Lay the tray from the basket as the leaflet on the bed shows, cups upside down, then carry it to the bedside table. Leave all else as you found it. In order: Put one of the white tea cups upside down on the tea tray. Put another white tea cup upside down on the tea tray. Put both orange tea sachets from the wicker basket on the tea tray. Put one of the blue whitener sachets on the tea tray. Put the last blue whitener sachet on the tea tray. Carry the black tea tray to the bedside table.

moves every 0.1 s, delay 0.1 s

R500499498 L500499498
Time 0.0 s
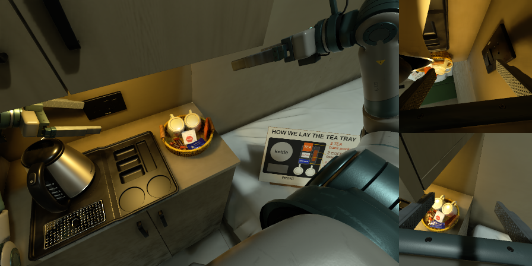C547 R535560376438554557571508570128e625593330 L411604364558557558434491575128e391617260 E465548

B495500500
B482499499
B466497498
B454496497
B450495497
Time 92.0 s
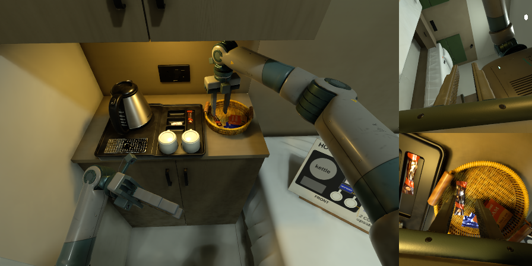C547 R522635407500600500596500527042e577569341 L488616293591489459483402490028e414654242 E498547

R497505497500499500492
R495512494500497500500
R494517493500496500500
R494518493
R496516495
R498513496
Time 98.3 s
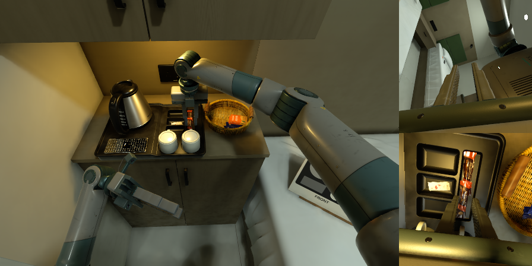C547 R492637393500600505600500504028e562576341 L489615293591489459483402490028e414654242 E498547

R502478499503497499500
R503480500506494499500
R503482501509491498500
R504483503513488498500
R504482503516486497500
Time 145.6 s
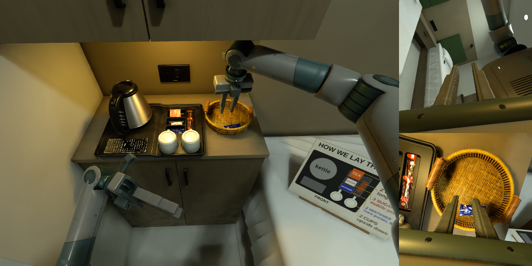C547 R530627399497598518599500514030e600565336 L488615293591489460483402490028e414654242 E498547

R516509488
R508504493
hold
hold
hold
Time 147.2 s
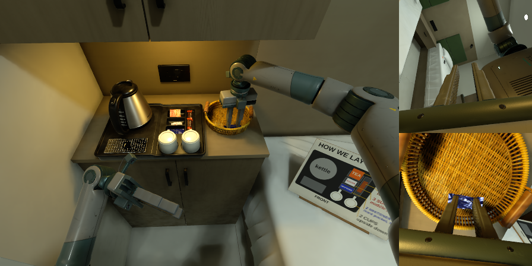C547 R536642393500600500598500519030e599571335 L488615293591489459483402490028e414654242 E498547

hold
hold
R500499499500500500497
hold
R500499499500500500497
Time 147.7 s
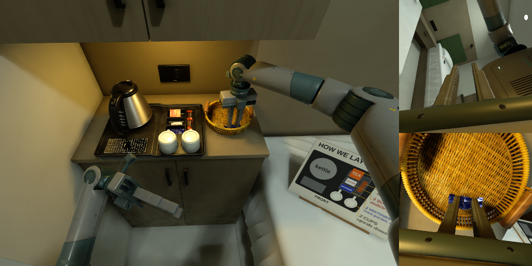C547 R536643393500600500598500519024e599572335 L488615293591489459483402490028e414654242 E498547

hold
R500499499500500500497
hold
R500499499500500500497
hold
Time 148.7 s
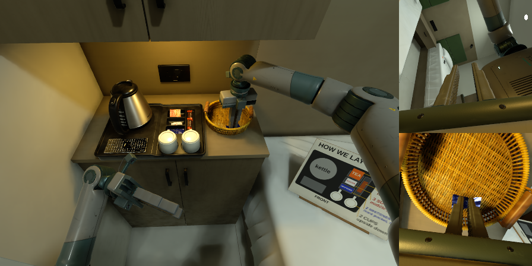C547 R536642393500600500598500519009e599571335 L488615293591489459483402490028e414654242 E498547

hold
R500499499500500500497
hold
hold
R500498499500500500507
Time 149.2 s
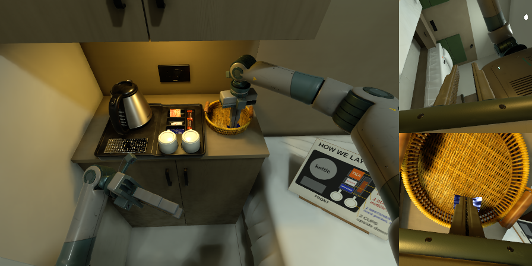C547 R536642393500600500598500519002e599571335 L488615293591489459483402490028e414654242 E498547

R500493499
R500487500501501500500
R498483503504502500500
R496481506508503500500
R493479511513504501500
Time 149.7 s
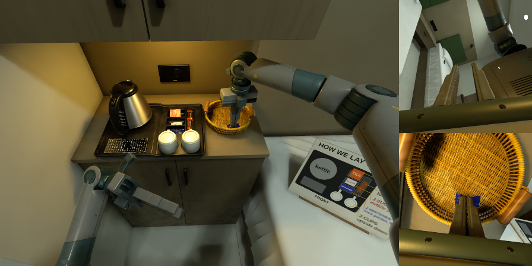C547 R536638394500600503598499518002e600569335 L488615293591489459483402490028e414654242 E498547

R491476515517505501500
R490474517519505502500
R489474517520505502500
R491477515517504502500
R493482511513504502500
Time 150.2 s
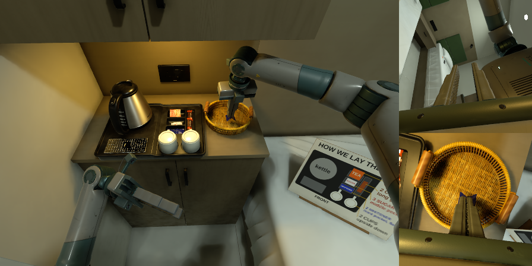C547 R532629401499596527599498511002e603567334 L488615293591489459483402490028e414654242 E498547

R496488507508503501500
hold
R499497500502500500500
hold
hold
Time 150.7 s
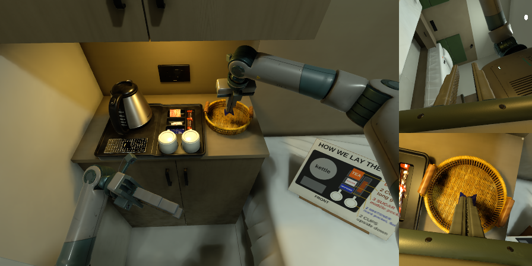C547 R531626402499594534600498509002e604566334 L488615293591489459483402490028e414654242 E498547

hold
hold
R498499498 L500500499
R490496495501501500500 L498503501503498501500
R480492489502502501500 L496507503506496503500
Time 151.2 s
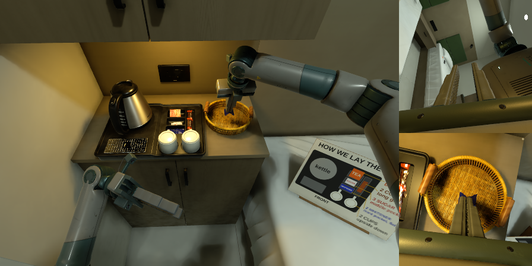C547 R531626402499594534600498509002e604566334 L488616293591489460483402490028e414654242 E498547

R466487483503502501500 L492513506510493505500
R455484477504503501500e474495511 L490517508514491506500
R445486473504503501500e467495513 L488520510516489507500
R441490471503503501500 L487521511517488508500
R439498471500502501500 L487522512517487509500
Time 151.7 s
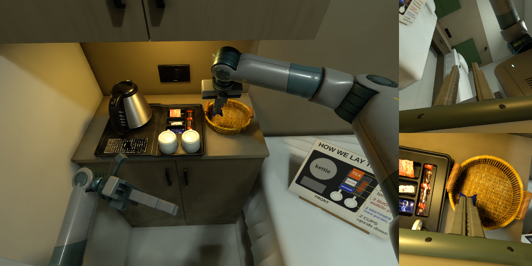C547 R513622394499592539600499505002e594565338 L485622297596503471494405471028e410653239 E498547

R439504475497501501500 L486522513518487509500
R438511481492500500500 L486522513518487509500
R439517487486500500500 L486522513518488508500e498499481
R442520491483500500500 L486521514518488508500e501500481
R447520494482500500500 L486519515518488508500e503500481
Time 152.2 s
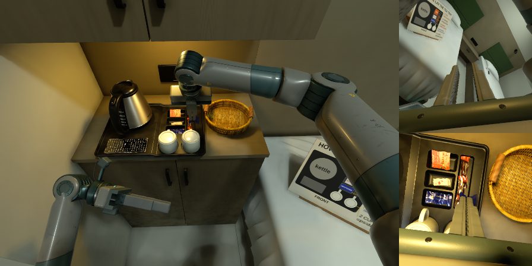C547 R491625387499595530600500504002e576566342 L480631302598518488510413451028e408653233 E498547

R457519496485500500500 L486517517518487509500
R468517497488500500500 L485515517518487509500
R481518498493500500500 L485512519518487509500
R490520499496500500500 L485510520518487509500
R497521499 L484507523518487509500
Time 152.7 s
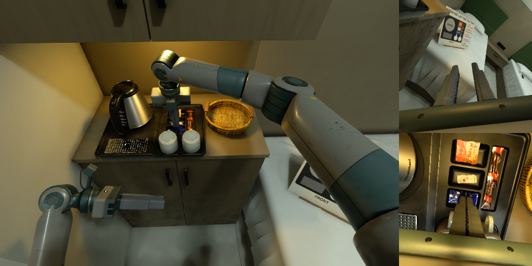C547 R477633386500599511600500504002e555569343 L474637309595529511529430435028e409653225 E498547

R500519499 L484504524518487509500
R500512499 L483501526518488509500e510503492
R500506499500500501525 L482499527518488508500e513503494
L482497529518487508500
R501499499 L481495530518487508500
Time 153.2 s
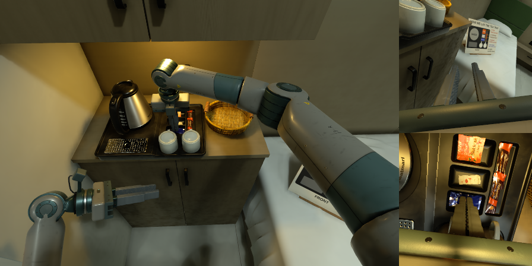C547 R476640386500599510600500504027e553573342 L466639320586535537550455426028e413654219 E498547

R501490499500500500500 L481491531518487509500
R502481499 L480488532518487509500
R504474500501500500500 L480486534518487509500e515505506
R507473501502500500500 L480485535518487508500e517505508
R514476505504500500500 L480484535518487508500e519506510
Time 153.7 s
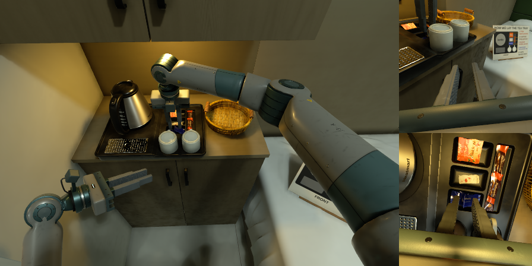C547 R476633386500599511600500504027e554569343 L458635334574532560567480428028e418655220 E498547

R522480508506500500500 L480484534518487508500e518505510
R531483511509500500500 L480483534518487508500e518505510
R538484511511500501500 L480483534518487508500e519504511
R542487507511500501500 L480483532517488508500e519503511
R544491501510500501500 L482485529515489508500
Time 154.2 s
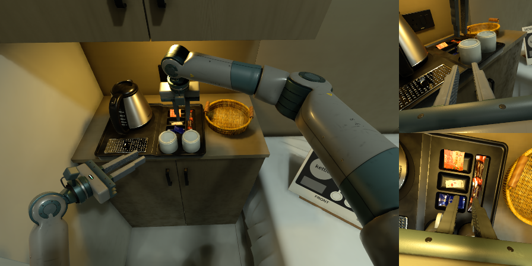C547 R488626390499597523600500504027e567566343 L449628348559522578579504439028e425657224 E498547

R543497493509500500500 L485487523513490506500
R541501486508500500500 L489490517510492505500
R535504484506500500500 L493493510
R528506485504500500500
R518511488
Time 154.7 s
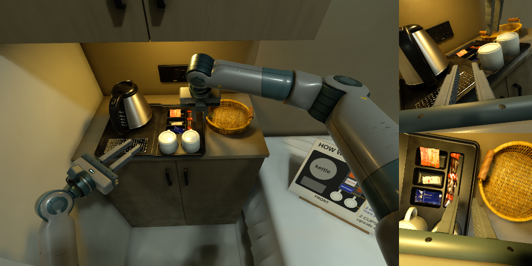C547 R502627387498594533600500504027e583567341 L444625355550516585584517448028e428657226 E498547

R509514491
R504512494501500500500
R501506496
hold
hold
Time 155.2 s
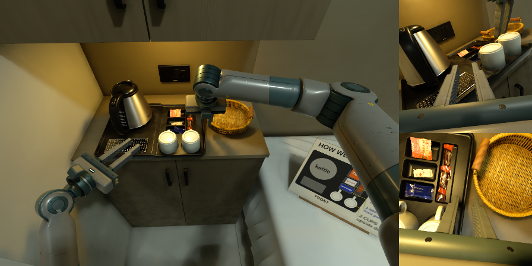C547 R505631384498594535600500504027e588571339 L444625355549516586584517448028e429657226 E498547

hold
hold
L494500503498497500497
L487500506494494500500
L478500510490491500500
L471500513487488500500e502501531
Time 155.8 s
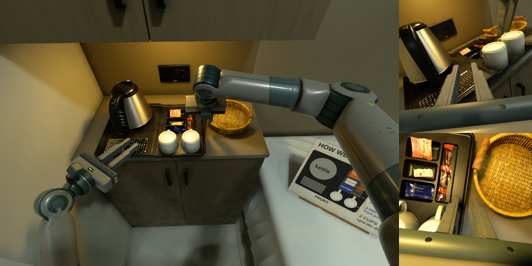C547 R505631384498594534600500504027e588571339 L442625356546518587586515451025e429657227 E498547

L466500515485485500500
L464500516484484500500
L462500516483483500500
L461500516483483500500
L461501516482482500500e494492552
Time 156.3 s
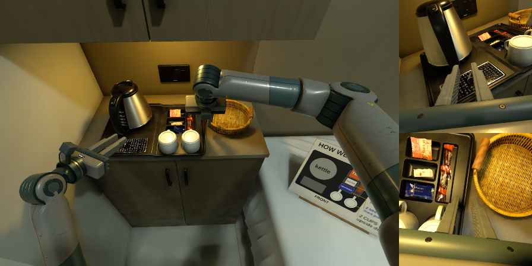C547 R505631384498594534600500504027e588571339 L428626362529537588594506466025e429657240 E498547

L461501515482482500500e493490554
L462500515482483500500e492487554
L463500514483483500500e489485553
L466499515483485500500e486483551
L470500516484486500500e487481550
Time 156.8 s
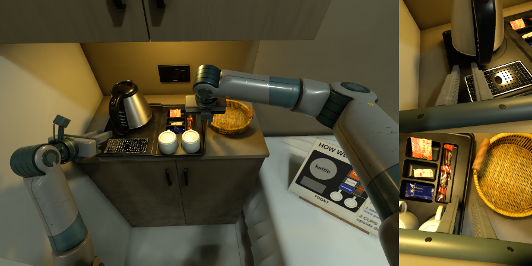C547 R505631384498594535600500504027e588571339 L413626369509557581599500489025e425653260 E498547

L477501521483489501500e488477552
L484502526483491501500
L490502531483494501500
L495502533484496500500
L498502530486497500500
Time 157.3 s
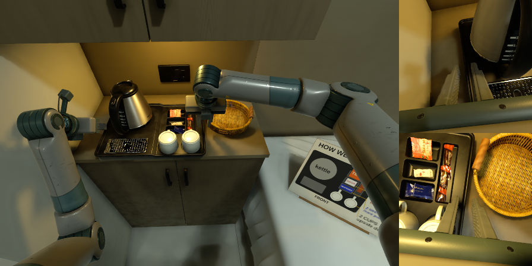C547 R505631384498594535600500504027e588571339 L405628380499576565600500502025e420642284 E498547

L500501524488498500500
L501500515
hold
L500499501499500500500
hold
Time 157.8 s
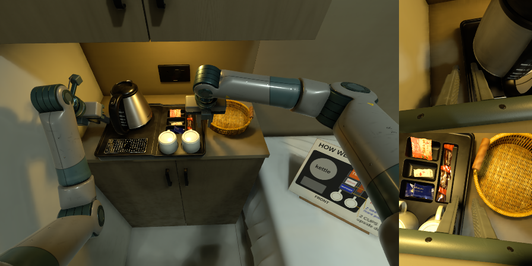C547 R505631384498594534600500504027e588571339 L405628386498583556600500504025e419636293 E498547

hold
hold
R501509499 L501507505
R501518499499500499500 L501515509
R501522499 L501521510
R500520500 L501519506
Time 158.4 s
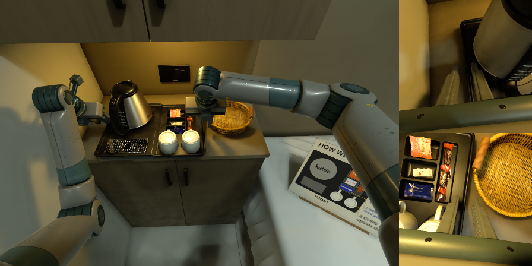C547 R505633384499594534600500504027e588572339 L405630388498583556600500504025e419636293 E498547

L500513502
R501506499 L500506499500500500500
hold
hold
hold
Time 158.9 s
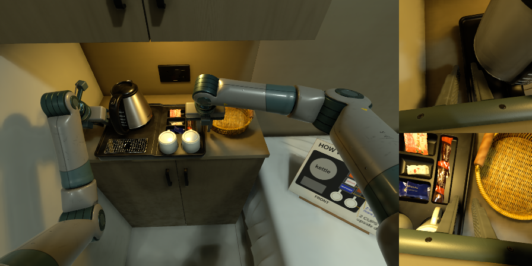C547 R505638384499594534600499504027e587575338 L405636390498583556600500504025e420638291 E498547

R501500499500500500473 L501499499500500500475
hold
hold
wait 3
R501495497 L500494498
R501489496 L500488497
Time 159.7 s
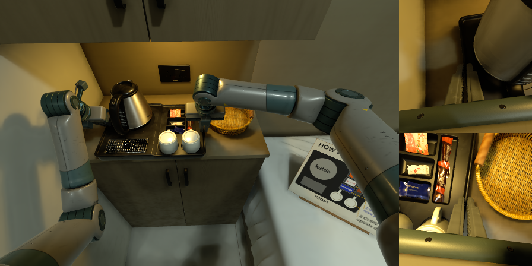C547 R505638384499594534600500504007e588575338 L405636390498583556600500504007e420638291 E498547

R501484495 L500483496
R501479495 L500479495
R501482496 L500480496
R501486496 L500483496
hold
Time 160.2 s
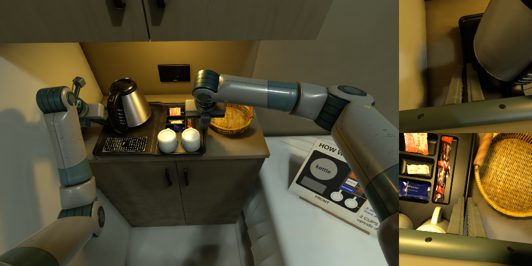C547 R505634382499594533600499504007e588572338 L405632388498583555600500504007e419636292 E498547

hold
L501494498501500500500
R502496498
hold
hold
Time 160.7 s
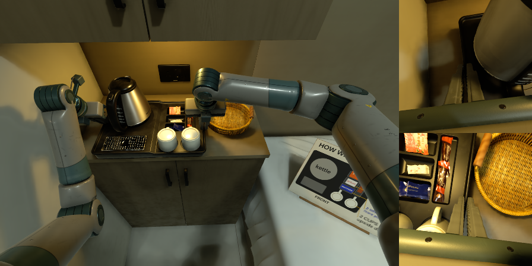C547 R505633382499594534600500504007e588572338 L405630388498583555600500504007e419636293 E498547

hold
hold
hold
L500495498
hold
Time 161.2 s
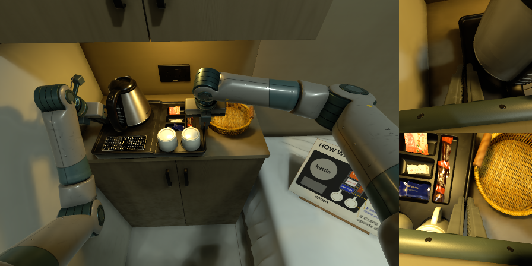C547 R505633382499594534600500504007e588572338 L405630388498583555600500504007e419636293 E498547

hold
hold
hold
hold
hold
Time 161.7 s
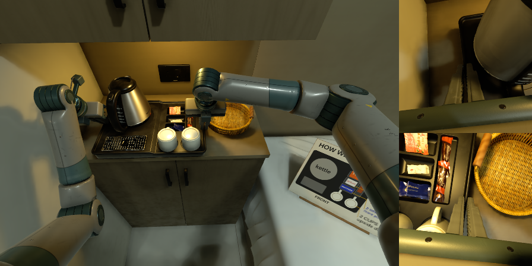C547 R505633382499594534600500504007e588572338 L405630388498583555600500504007e419636293 E498547

hold
hold
hold
hold
hold
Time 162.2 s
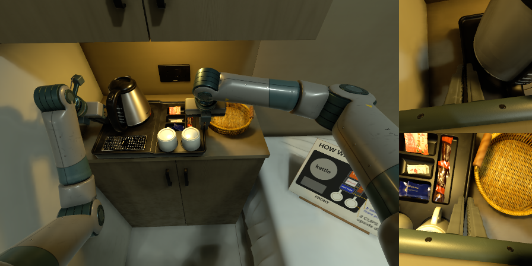C547 R505633382499594534600500504007e588572338 L405630388498583555600500504007e419636293 E498547

hold
hold
hold
hold
hold
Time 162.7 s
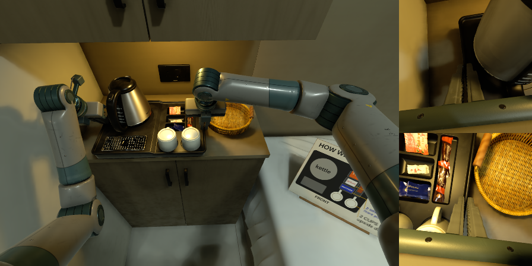C547 R505633382499594534600500504007e588572338 L405630388498583555600500504007e419636293 E498547

hold
hold
B499500500
B493500500
B482501500
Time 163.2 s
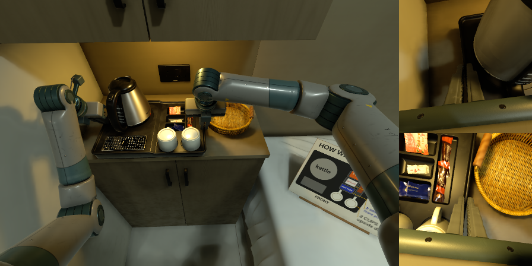C547 R505633382499594534600500504007e588572338 L405630388498583555600500504007e419636293 E498547

B470501500
B459501499
B449501499
B442502500
B437502500
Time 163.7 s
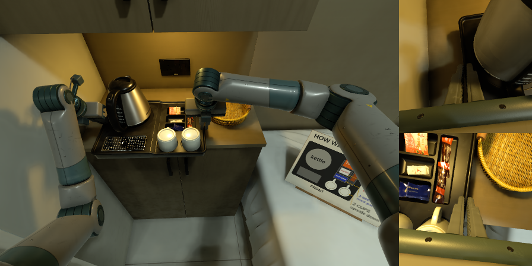C547 R505633381499594533600500504007e589572337 L405630387498583555600500504007e419636292 E498547

B433502500
B431502499
B432502499
B435502499
B439501500
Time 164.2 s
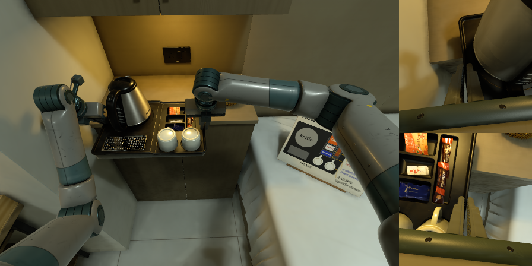C547 R505633382499594534600500504007e588572338 L405630388498583555600500504007e419636293 E498547

B446501500
B454501500
B464501499
B475501500
B487501500
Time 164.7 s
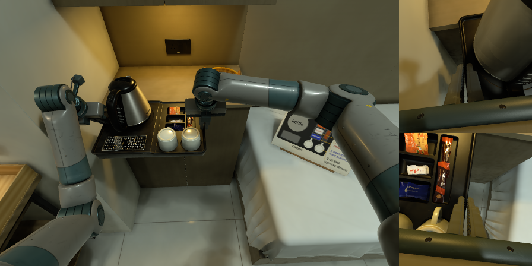C547 R505633383499594534600500504007e588572339 L405630389498583556600500504007e419636294 E498547

B496500498
B500499493
B501498487
B500496480
B499495473
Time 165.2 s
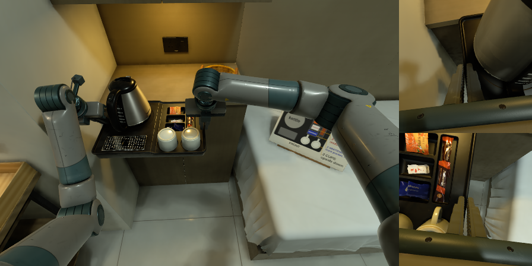C547 R505633382499594533600500504007e589572337 L405631388498583555600500504007e419635293 E498547

B499494465
B500493458
B500492452
B500491447
B500490441
